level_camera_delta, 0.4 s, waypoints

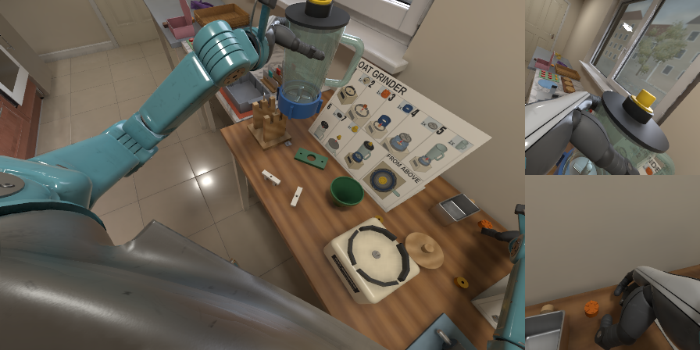R 669 556 173, 13 83 55, 97 1 -25, 25, tips 16 19 106, 17 74 107, 6 44 74. L 97 192 473, 93 28 24, 25 0 -97, 96, tips 14 14 122, 20 -110 121, 2 -109 125. Base. Camera 593, 0 83 56, 100 0 0

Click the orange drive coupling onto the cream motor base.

R510515535499500499501t501500500i500501500m500500499 L499497499500500499497t503472503i500534505m502526502
